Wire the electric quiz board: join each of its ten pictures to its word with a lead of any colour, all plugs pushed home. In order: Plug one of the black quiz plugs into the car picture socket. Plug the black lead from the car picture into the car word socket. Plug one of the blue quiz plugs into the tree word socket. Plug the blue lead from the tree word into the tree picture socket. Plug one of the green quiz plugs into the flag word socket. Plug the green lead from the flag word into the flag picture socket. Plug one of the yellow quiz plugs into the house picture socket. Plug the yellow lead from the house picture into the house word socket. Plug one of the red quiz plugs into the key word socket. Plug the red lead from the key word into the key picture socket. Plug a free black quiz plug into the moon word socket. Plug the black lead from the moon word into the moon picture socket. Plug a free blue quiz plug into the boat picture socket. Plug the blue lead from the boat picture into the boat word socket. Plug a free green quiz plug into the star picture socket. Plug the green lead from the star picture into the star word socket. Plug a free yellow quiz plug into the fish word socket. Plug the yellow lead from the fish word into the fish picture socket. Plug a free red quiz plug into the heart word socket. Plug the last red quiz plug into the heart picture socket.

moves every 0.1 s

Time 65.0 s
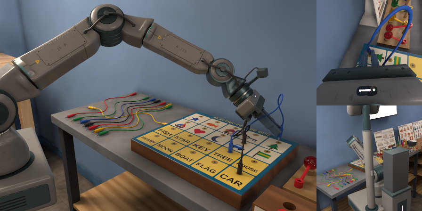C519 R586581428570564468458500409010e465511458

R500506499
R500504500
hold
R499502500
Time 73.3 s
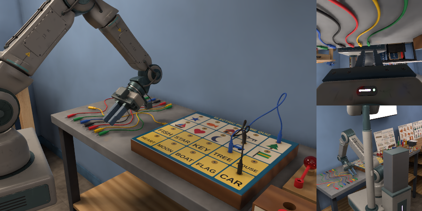C519 R458590461441557443570500428024e441491464

R490517492500498500500
R495515495
R498511498500499500500
R499508499
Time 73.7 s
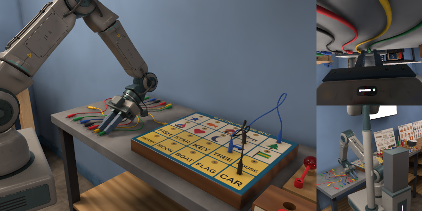C519 R455597459442557442571500430024e442493465

hold
R500502500
hold
hold
R500502500501500500476
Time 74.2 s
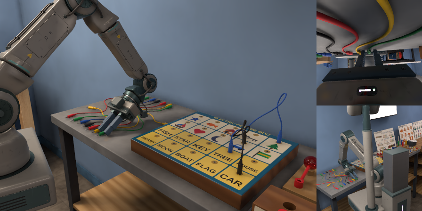C519 R455597459442557441571500430024e442494466

hold
hold
hold
R498499502
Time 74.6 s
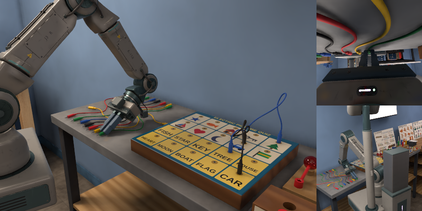C519 R455597458443557441571500430010e442494466

R498495502501500499500
R499486501503499498500
R500475500505497495500e480476487
R502467501508496492500
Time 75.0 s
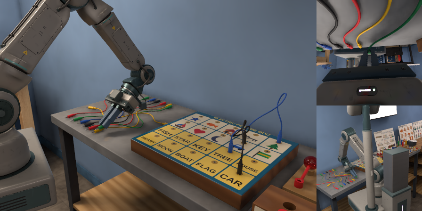C519 R455590459447563443573500432010e438488462

R505463505510494490500
R510462510512493489500
R515462514513493489500
R518461517514493489500
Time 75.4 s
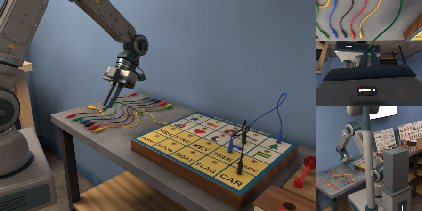C519 R459574464463580452580501440010e426475450

R520461518514492489500
R519461518514492489500
R519462518514493490500
R519462517515493490500
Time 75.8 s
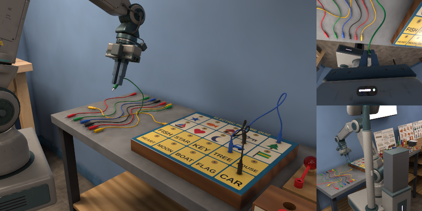C519 R468557472481593468586500449010e418468439

R520462517515493491500
R519461516516493491500
R520462516516493492500
R520463516516492492500
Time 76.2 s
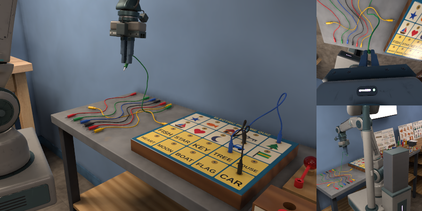C519 R476541479495599489591500458010e413465430

R520463516516492492500
R519463516517493493500
R519463515517493493500
R520464515517493494500
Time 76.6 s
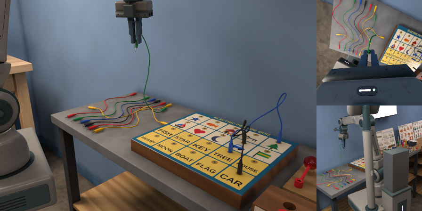C519 R484525486504599513595500469010e411463425

R520463516517493494500
R521464515517493495500
R521464515518492495500
R521466515518493495500
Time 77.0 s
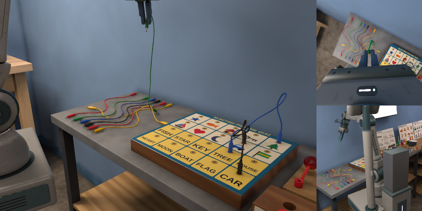C519 R493510493508592539598500480009e412463424

R519467514517493496500
R516472511514494497500
R512481508510496498500
R507489505506498499500
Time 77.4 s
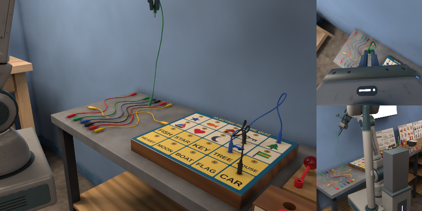C519 R499499497507583555599500487009e416464424

R503495502
hold
hold
hold
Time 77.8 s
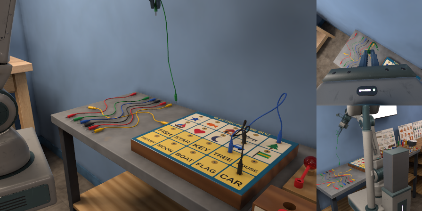C519 R499499498507583556599500487009e417464425

hold
hold
R499501500
hold
